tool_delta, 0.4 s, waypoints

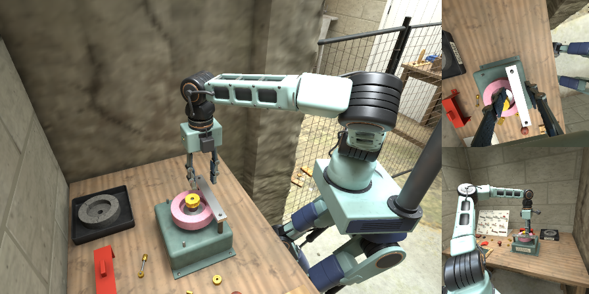R -50 526 584, 0 100 -2, 91 1 41, 50. Base. Camera 1527, 0 58 82, 100 0 0

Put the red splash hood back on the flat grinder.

R479425481521505455500 B500500500
